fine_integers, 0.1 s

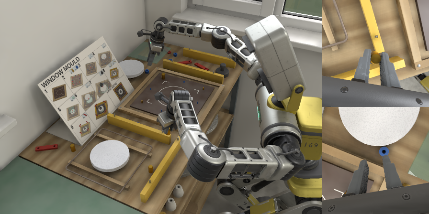R 595 -478 859, 30 8 -95, 26 -97 0, 26. L 440 21 875, 22 -25 -94, -75 -66 0, 17. Base. Camera 326 951 1773, 11 -76 -64, -99 -13 -2
59547,-47840,85944,-30396,-4035,-4804,2577,43983,2136,87470,26973,-12266,4718,1692,0,0,0

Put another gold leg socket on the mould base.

61105,-49222,84731,-30475,-2819,-5363,2577,42257,-3306,87167,25675,-14192,4563,0,-6,2,-3
